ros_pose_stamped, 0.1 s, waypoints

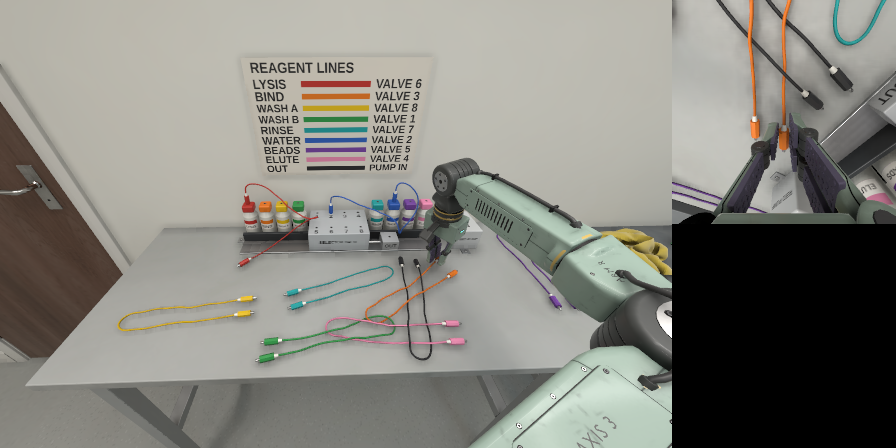R 767 -216 898, 10 -11 -99, 74 68 0, 13. Base. Head 6 36. Camera 243 9 1364, 81 8 -58, 10 -100 0
pose: {position: {x: 0.7674, y: -0.2159, z: 0.8980}, orientation: {x: 0.401, y: 0.913, z: -0.029, w: 0.066}}
gripper: {position: 0.0129}
base: {forward: 0.0000, left: 0.0000, turn_left: 0.000}
head: {pan: 0.100, tilt: 0.621}

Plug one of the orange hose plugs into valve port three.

pose: {position: {x: 0.7671, y: -0.2161, z: 0.9213}, orientation: {x: 0.400, y: 0.914, z: -0.026, w: 0.064}}
gripper: {position: 0.0000}
head: {pan: 0.099, tilt: 0.623}
